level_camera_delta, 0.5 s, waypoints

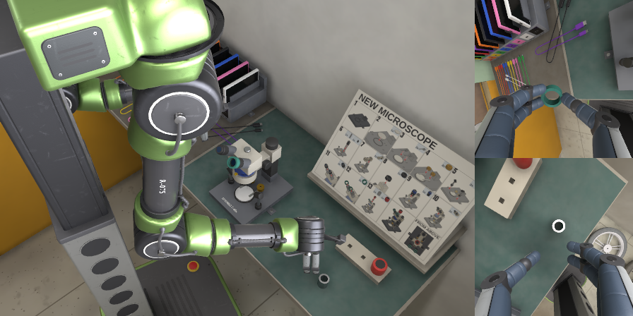R 200 1160 579, 14 99 -8, -18 -5 -98, 40, tips 0 -29 145, 12 28 147, -12 28 146. L -125 1056 974, -14 87 48, 32 50 -81, 23, tips 0 19 144, 12 -20 146, -12 -22 146. Base. Camera 1991, 0 78 63, 100 0 0

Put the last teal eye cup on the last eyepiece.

R540540474511532513501t500500500i500500500m500500500 L509425389514575491486t500481492i500517494m500517494 B500500500
